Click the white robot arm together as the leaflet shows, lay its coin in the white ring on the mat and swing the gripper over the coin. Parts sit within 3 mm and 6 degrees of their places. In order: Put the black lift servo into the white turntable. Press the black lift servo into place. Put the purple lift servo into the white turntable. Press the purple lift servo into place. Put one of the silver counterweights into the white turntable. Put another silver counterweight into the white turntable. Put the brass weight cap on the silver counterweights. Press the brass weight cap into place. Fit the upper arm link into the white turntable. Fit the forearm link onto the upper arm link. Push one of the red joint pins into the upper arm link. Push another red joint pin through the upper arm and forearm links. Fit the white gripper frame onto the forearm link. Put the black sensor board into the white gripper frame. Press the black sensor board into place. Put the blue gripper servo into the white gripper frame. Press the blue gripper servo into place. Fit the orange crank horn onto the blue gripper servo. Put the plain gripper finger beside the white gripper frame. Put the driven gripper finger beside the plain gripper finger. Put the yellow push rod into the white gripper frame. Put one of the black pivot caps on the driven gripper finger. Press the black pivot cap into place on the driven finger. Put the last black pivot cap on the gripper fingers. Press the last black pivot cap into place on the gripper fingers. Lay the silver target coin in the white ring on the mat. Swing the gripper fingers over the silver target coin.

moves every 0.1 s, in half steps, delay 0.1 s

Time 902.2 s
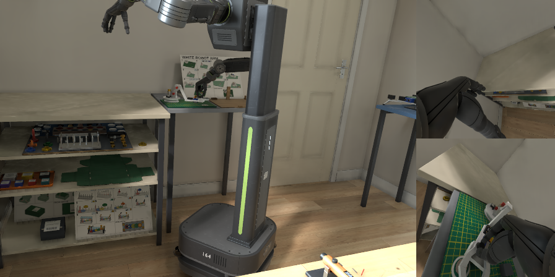C517 R495585747499600501402498521004t513527604i513550606m506537556r491535550l482534545e592528746 L412502611500600500586500450081t513510603i518411604m503410605r489410602l476412586e474482542

R499498490500508500500
hold
hold
hold
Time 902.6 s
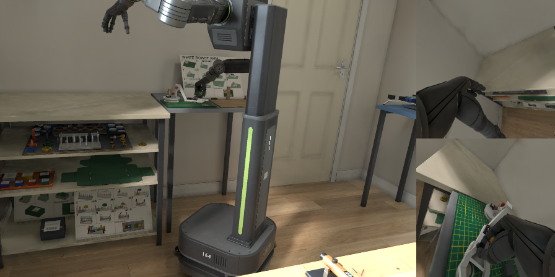C517 R495585746499600501403499526004t513527604i513550606m506537556r491535550l482534545e592530743 L412502611500600500586500450081t513510603i518411604m503410605r489410602l476412586e474482542

hold
hold
hold
Rt500506499i502491497
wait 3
Rt500503499i500496499
Rt500500499i499500500
Rt500499500i500501500
Rt500498500i500501500
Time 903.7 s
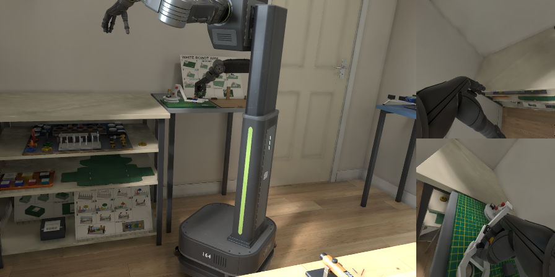C517 R495585745499600501404499526005t513526604i513550606m506537556r491535550l482534545e592531743 L412502611500600500586500450081t513510603i518411604m503410605r489410602l476412586e475482542

Rt500498500i500502499
Rt500497500i500503500
Rt500492500i500510499m500500502r500500502l500500501
R502500500t500490500i499511499m500499503r500499504l501499503
Rt500493500i499508499m500499503
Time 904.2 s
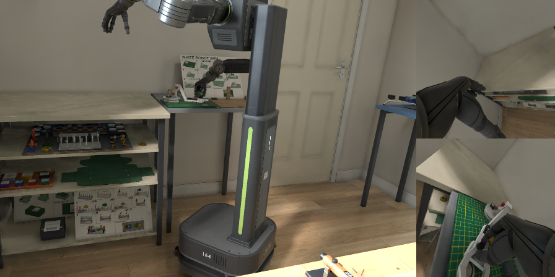C517 R495585745499600501404499526011t513522604i513555606m506537556r491535550l482534545e592531743 L412502611500600500586500450081t513510603i518411604m503410605r489410602l476412586e475482542

Rt500497500m500499504r500500504l501499503
Rr500500502
hold
R502494500r500500501l500500501
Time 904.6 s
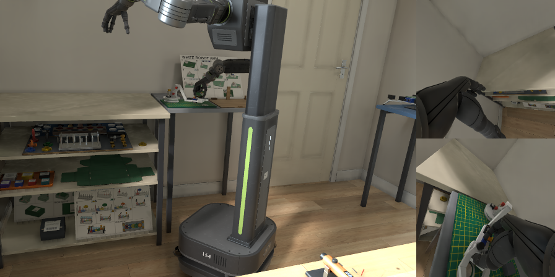C517 R495585745499600501404499526021t513516604i512562605m506536561r491534555l482533549e592531743 L412502611500600500586500450081t513510603i518411604m503410605r489410602l476412586e475482542

R502486500
R502474500
R502460500m499500501
R502446500
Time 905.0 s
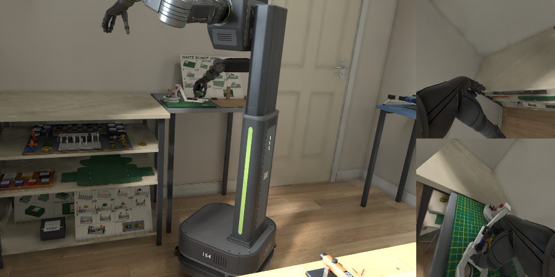C517 R495583745499600501404499526021t513516604i512562605m506536562r491534555l482533550e592530743 L412502611500600500586500450081t513510603i518411604m503410605r489410602l476412586e475482542

R502434500
R502432500
R502438500
R502448500
